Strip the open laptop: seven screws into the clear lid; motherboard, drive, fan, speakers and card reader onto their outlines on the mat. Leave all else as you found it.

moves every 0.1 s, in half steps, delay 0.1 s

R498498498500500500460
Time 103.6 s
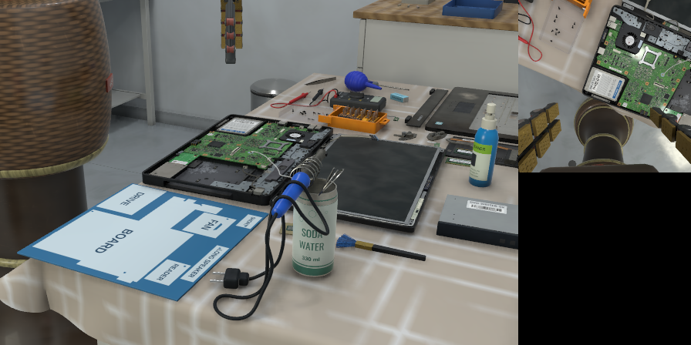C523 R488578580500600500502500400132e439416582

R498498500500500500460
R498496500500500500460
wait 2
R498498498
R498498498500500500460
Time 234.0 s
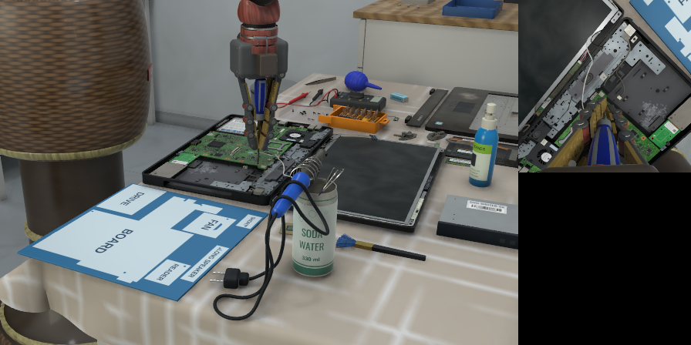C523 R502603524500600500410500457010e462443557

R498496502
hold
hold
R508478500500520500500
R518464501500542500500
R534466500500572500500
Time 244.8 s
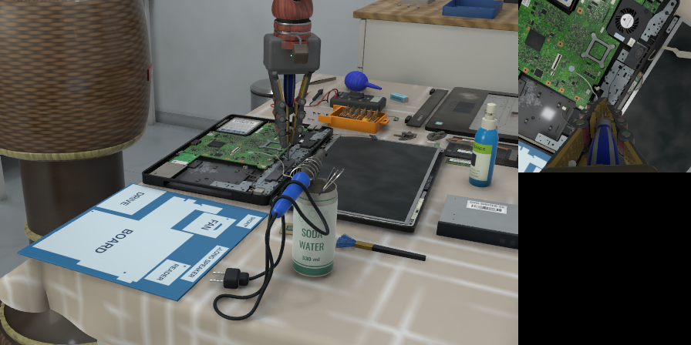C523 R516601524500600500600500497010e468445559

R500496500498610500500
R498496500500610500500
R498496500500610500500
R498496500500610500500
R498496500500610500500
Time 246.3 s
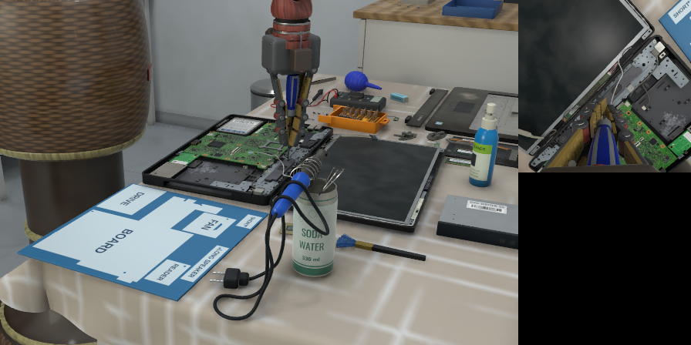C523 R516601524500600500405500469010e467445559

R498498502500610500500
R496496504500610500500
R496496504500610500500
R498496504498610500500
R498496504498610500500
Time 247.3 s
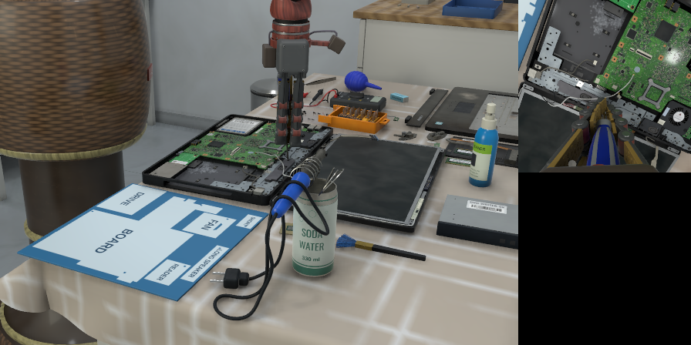C523 R515601524500600500494500600010e468446559

R498498502500492500500
R496500502500454500500
R496500500500410500500
R496500500500386500500
R498498500502380500500
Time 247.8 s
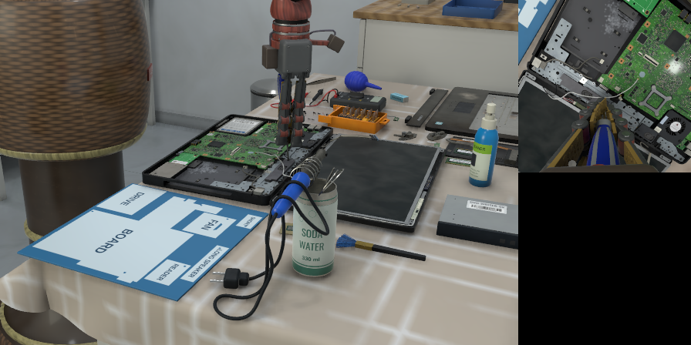C523 R515601524500600499467501595010e468446559

R498498500502378500500
R498500500500378500500
R498500502500380500500
R498498502500380500500
R500498502500380500500
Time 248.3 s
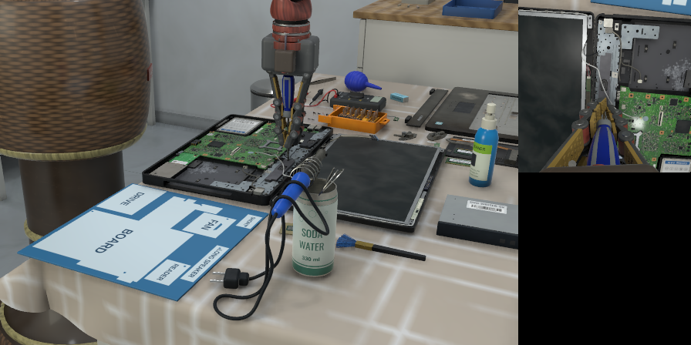C523 R516601524500600500400500509010e468446559

R500498502500380500500
R500498502500380500500
R500498502500380500500
R500498502502380500500
R500498502502380500500
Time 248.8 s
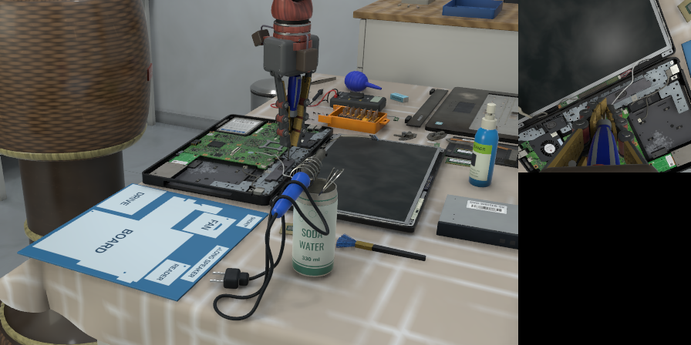C523 R516601524500600499435500424010e468446559

R500498502500380500500
R498498504500380500500
R498498504500380500500
R498498504500380500500
R498498504500380500500
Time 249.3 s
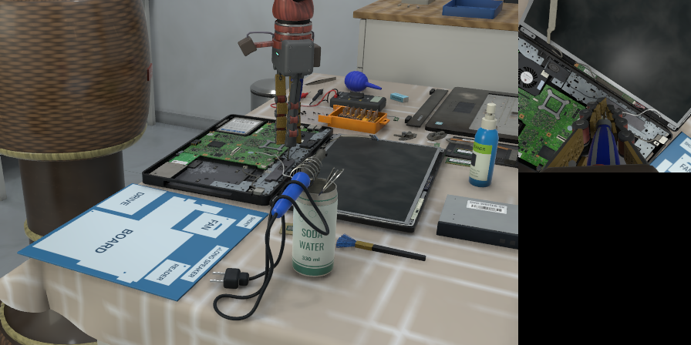C523 R516601524500600500533500406010e468446559

R498498504500380500500
R498498504500380500500
R498498504500380500500
R498498502500380500500
R496498502502388500500
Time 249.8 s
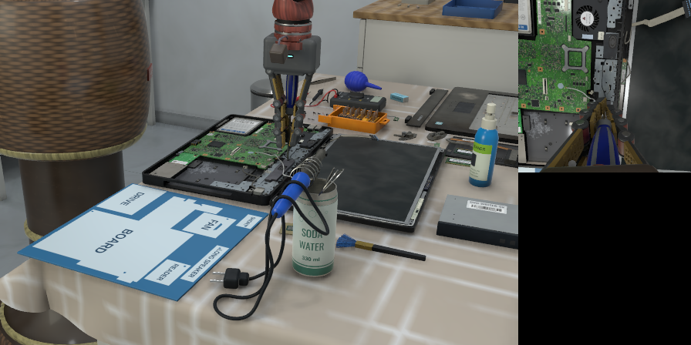C523 R516601524500600499600500492010e468446559

R498498502502426498500
R498498502500470498500
Re517500491
hold
hold
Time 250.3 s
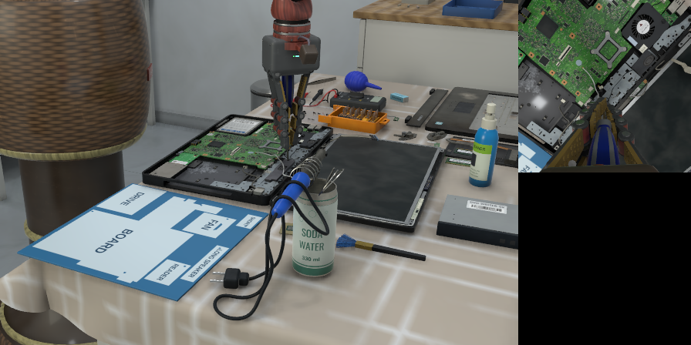C523 R516601524500600500594500534010e469445559

hold
R498496502
R498494502500508500500
R500492502500548500500
R500492500500590500500
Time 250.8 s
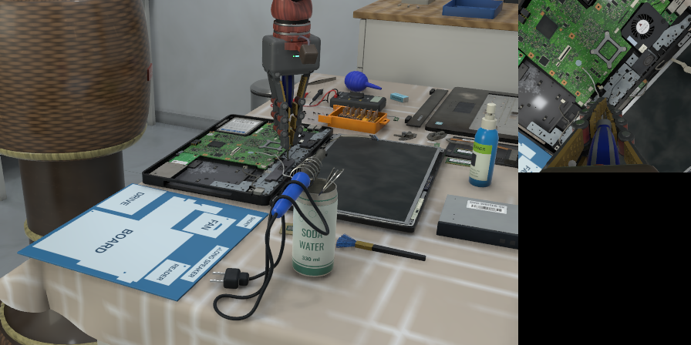C523 R516601525500600500595500530010e468445559

R500494500500614500500
R500496500500618500500
R500496500498620500500
R500496500498620500500
R498496500500620500500
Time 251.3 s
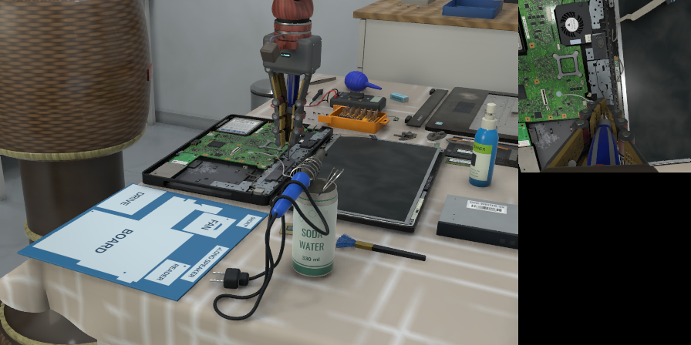C523 R516601524500600500584500445010e468445559

R498496500500620500500
R498496500500620500500
R498496500500620500500
R498496500500620500500
R496496500500620500500
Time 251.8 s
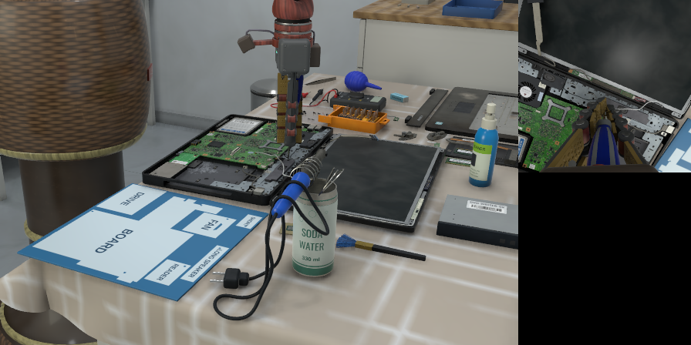C523 R516601524500600500484500401010e468445558

R496496500500620500500
R496496500500620500500
R496496502500620500500
R496496502500620500500
R498496502498620500500
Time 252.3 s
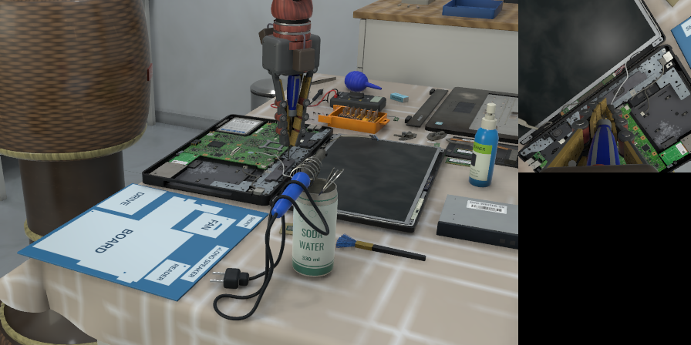C523 R516601524500600500411500455010e468445558

R498496502498620500500
R498496504500620500500
R496496504500620500500
R498496504500620500500
R498496504500618500500
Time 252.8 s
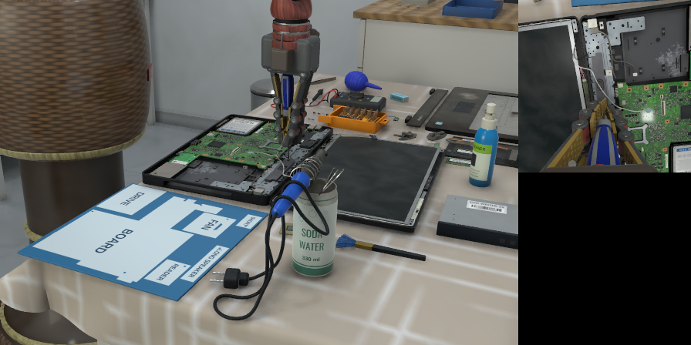C523 R515601524500600500423500564010e468445558

R498496504500618500500
R498496502498612500500
R498498502498574500500
R498498502500530500500
R498500504500506500500
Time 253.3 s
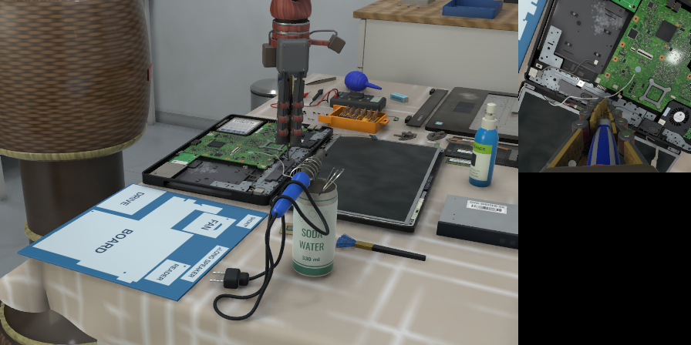C523 R515601524500600500496500600010e468445559

R498500502500494500500
R498498502500454500500
R498500500500410500500
R498500500500384500500
R498500500500380500500
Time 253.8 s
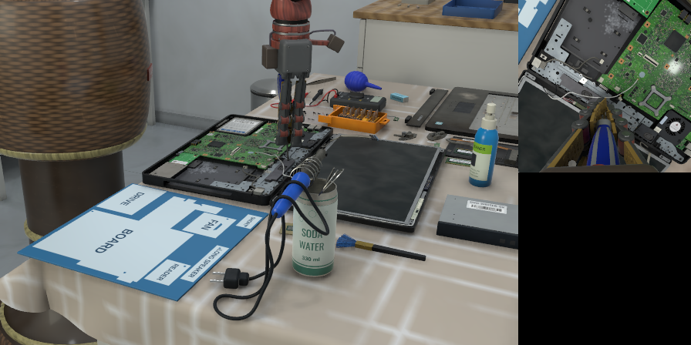C523 R515601524500600500467500595010e468445559

R498500500500380500500
R498500500502380500500
R498500502502380500500
R498500502500380500500
R498500502500380500500
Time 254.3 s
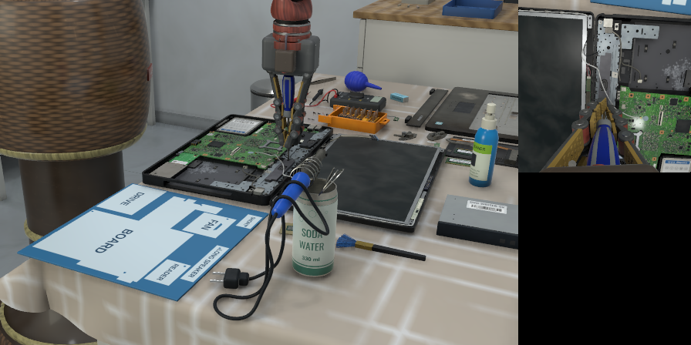C523 R516601524500600500402500519010e468445558

R498500502500380500500
R500500502500380500500
R500500502500378500500
R498500504500378500500
R498500504500380500500
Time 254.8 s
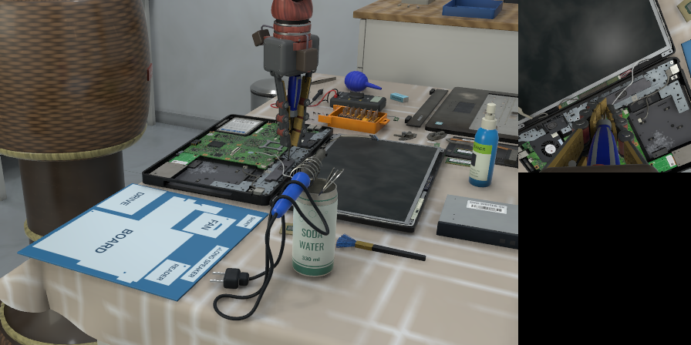C523 R516601524500600500434500425010e468445558

R498500504500380500500
R498500504500380502500
R498500504500380502500
R498500504500380500500
R498500504502378500500
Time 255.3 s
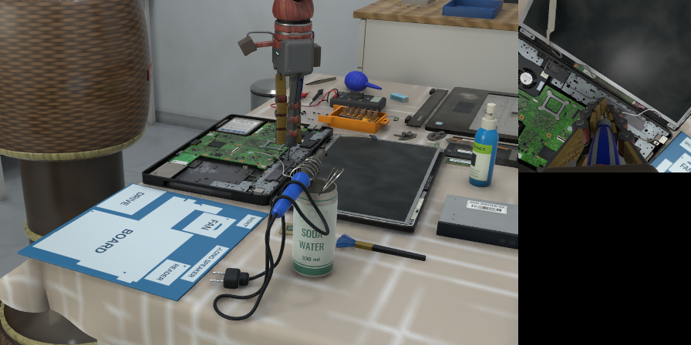C523 R516601524500600500542500409010e469446559

R496500504500378500500
R496500504500380500500
R496498504500380500500
R496498504500380500500
R496498504500388500500
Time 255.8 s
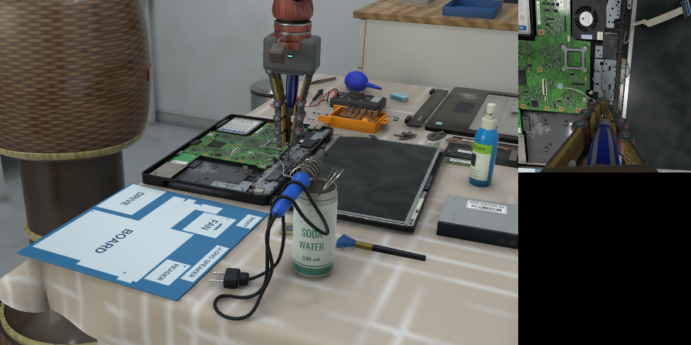C523 R516601524500600500600500491010e468445559

R496498502500426500500
R498498502
R498498502500494500500
hold
hold
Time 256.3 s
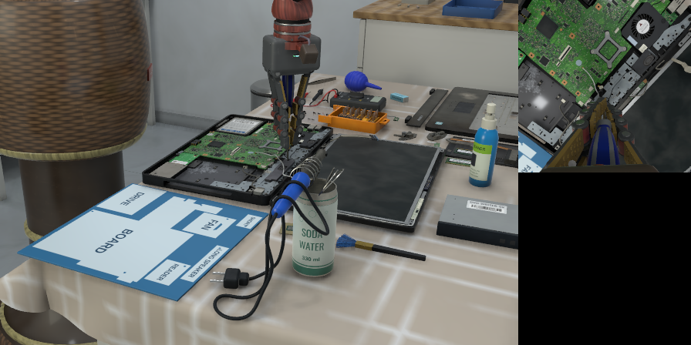C523 R516601524500600500594500534010e468445559

R498496502
R500494502500508500500
R500492502500544500500
R500492500500584500500
R500494500500606500500
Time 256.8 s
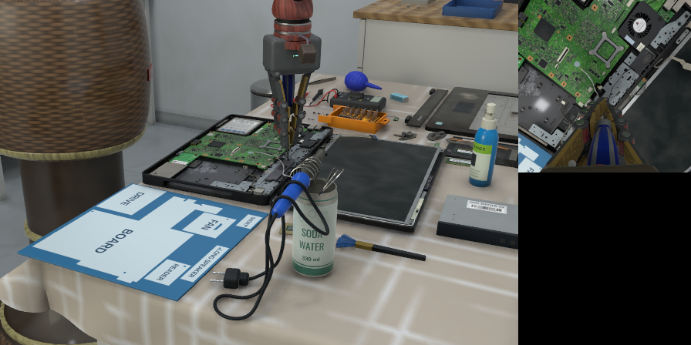C523 R516601525500600500597500524010e468445559

R500496500500610500500
R500496500498610500500
R500496500498610500500
R498496500500610500500
R498496500500610500500
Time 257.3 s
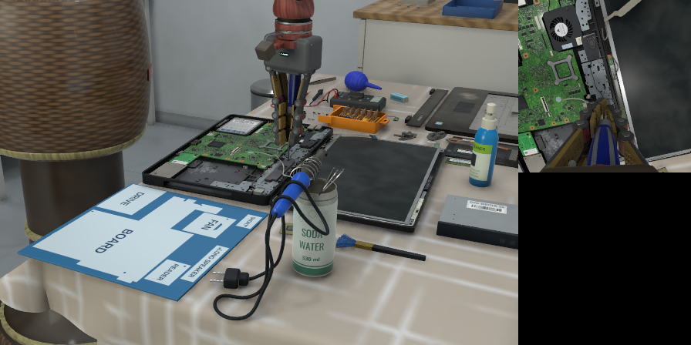C523 R516601524500600500570500428010e468445559

R498496500500610500500
R498496500498610500500
R496496500500610500500
R496496500500612500500
R496496500500612500500
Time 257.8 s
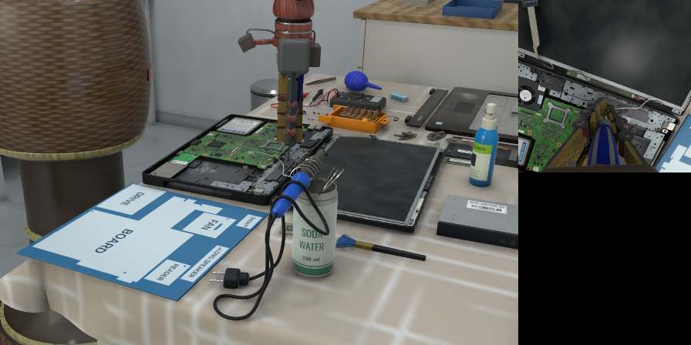C523 R516601524500600500481500402010e468445558

R498496502498610500500
R496496502498610500500
R496496502500610500500
R496498502500610500500
R498498502500610500500
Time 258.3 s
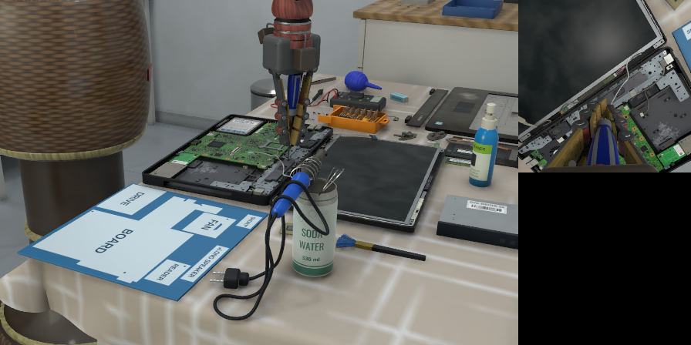C523 R516601524500600500408500460010e468445558

R498496502500610500500
R496494502500612500500
R496496504498612500500
R496496504498610500500
R498496504498610500500
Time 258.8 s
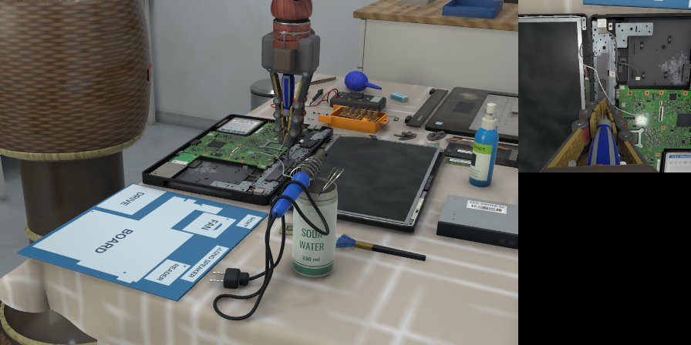C523 R515601524500600500411500545010e468445559

R500496504500610500500
R500498504500610500500
R500498502500604500500
R498498502498568500500
R496498502498528500500
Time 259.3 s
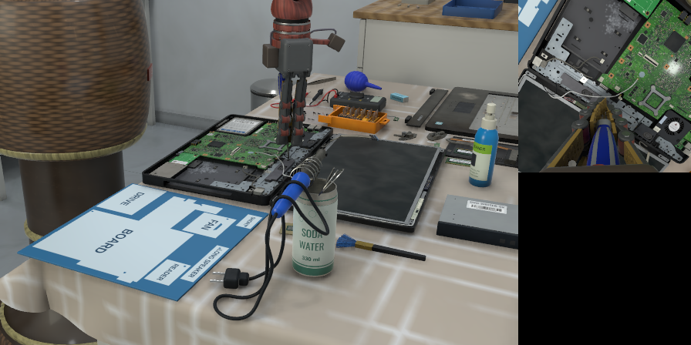C523 R516601524500600500484500599010e468445559

R498500504
R498500502500492500500
R498498502500454500500
R498500500502410500500
R498500500502384500500
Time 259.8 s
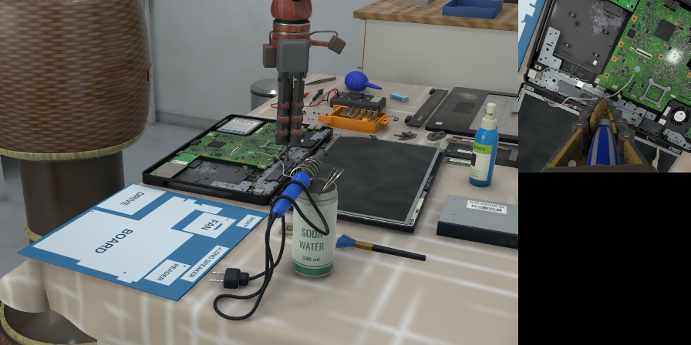C523 R515601524500600499486500599010e468445559

R498500500502380500500
R498500500500380498500
R498500502500380498500
R498498502500378500500
R498498502500378500500
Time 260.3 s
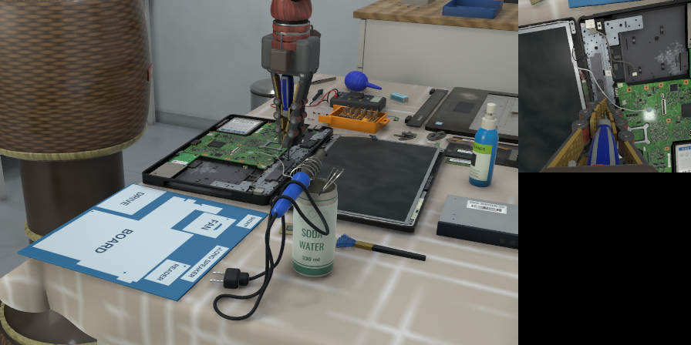C523 R516601524500600500405500530010e468445559

R500498500500380500500
R500498502500380500500
R500498502500380500500
R500500502500380500500
R498498502500380500500
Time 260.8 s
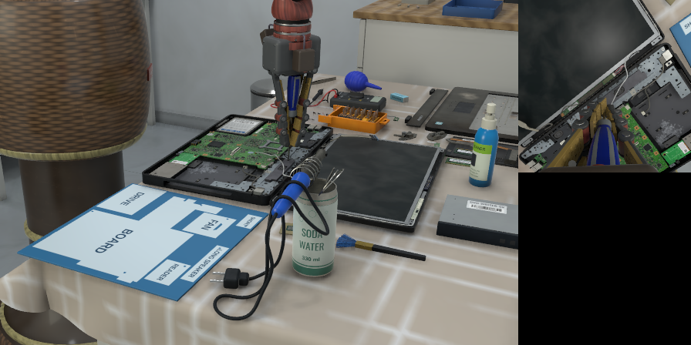C523 R516601524500600500427500432010e468446559

R498498502500380500500
R498498502500380500500
R500498504500380500500
R498498504500380500500
R498498504500380500500
